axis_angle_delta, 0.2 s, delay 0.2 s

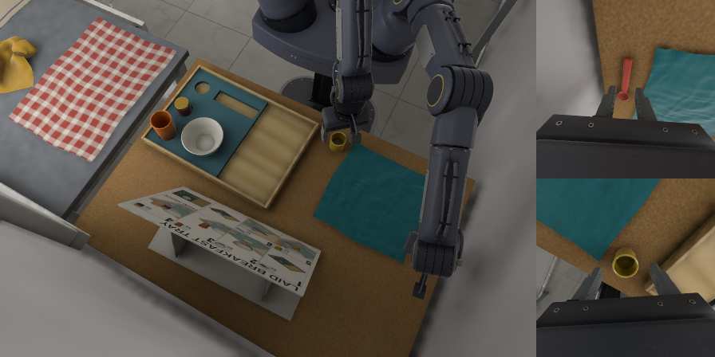R 352 127 850, 0 0 -100, 56 -83 0, 75. L 559 430 841, -38 20 -90, -11 -98 -17, 30. Base. Camera 879 165 1792, -33 -17 -93, -38 92 -3

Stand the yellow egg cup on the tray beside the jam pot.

right position: 0.0 0.0 -3.4; rotation: -0.91 -0.42 0.06 0.2
left position: 0.0 0.0 0.0; rotation: 1.00 0.06 -0.01 0.1
base: 0.0 0.0 0.0
